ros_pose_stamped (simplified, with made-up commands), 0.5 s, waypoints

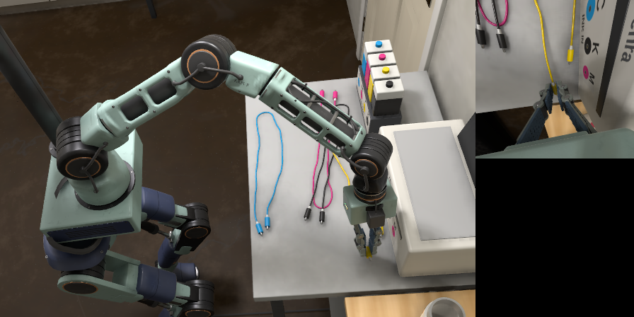R 623 -217 848, 2 -21 -98, 100 6 0, 11. Camera 413 -670 1902, -5 58 -82, 99 -9 -12
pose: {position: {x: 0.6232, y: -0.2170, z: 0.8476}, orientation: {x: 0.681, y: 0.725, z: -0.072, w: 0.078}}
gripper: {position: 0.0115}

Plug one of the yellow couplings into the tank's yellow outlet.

pose: {position: {x: 0.6343, y: -0.0579, z: 0.8751}, orientation: {x: 0.459, y: 0.882, z: -0.045, w: 0.094}}
gripper: {position: 0.0000}
